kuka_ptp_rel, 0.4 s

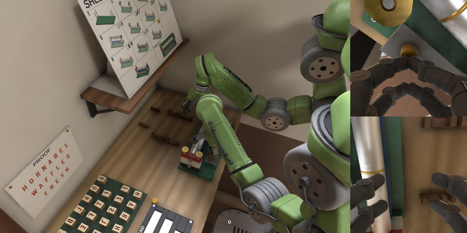R joints 0 -30 72 81 105 165 107, 432 -197 951, 8 0 -100, 100 -3 8, 53, tips 19 -35 146, 18 34 147, -18 35 146, -18 -35 147. L joints -41 -28 73 68 133 152 -68, 299 -81 913, -21 -16 -97, 62 -79 0, 0, tips 19 5 146, 18 -5 146, -18 -5 147, -18 5 147. Torso joints 727. Base. Camera 253 525 1678, 25 -66 -71, -93 -37 2

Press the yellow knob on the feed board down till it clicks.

R: PTP_REL {A1 0.08, A2 0.38, A3 -0.06, A4 -0.42, A5 0.04, A6 0.00, A7 -0.06}
R: GRIP(53.8)
L: PTP_REL {A1 0.09, A2 1.41, A3 -3.96, A4 1.23, A5 2.33, A6 -2.91, A7 1.99}
L: SET_thumb({thumb_x 0.0, thumb_y -22.3, thumb_z -20.4})
L: SET_index({index_x 0.0, index_y 27.6, index_z -32.6})
L: SET_middle({middle_x 0.0, middle_y 26.8, middle_z -34.8})
L: SET_ring({ring_x 0.0, ring_y -27.0, ring_z -34.7})
